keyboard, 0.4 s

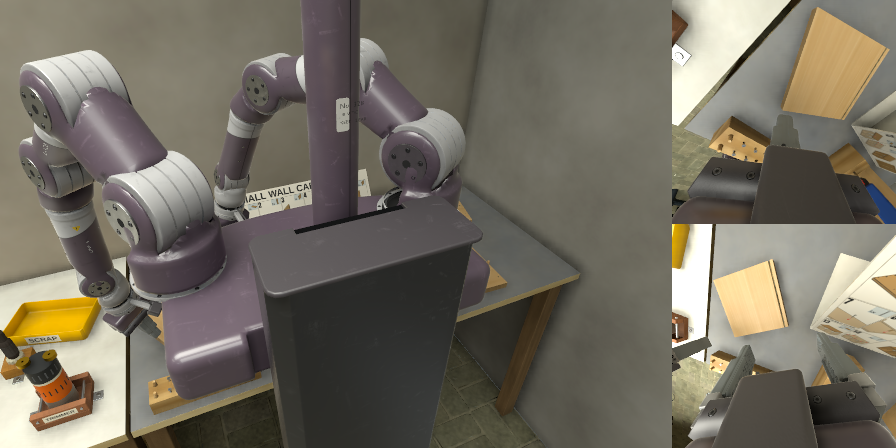R -292 660 831, -24 97 1, 63 15 76, 90. L -437 754 657, 15 96 22, 47 -27 84, 0. Base. Camera 1659, -1 57 82, 100 2 0

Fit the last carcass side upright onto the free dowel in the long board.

R> a28 f74 s21
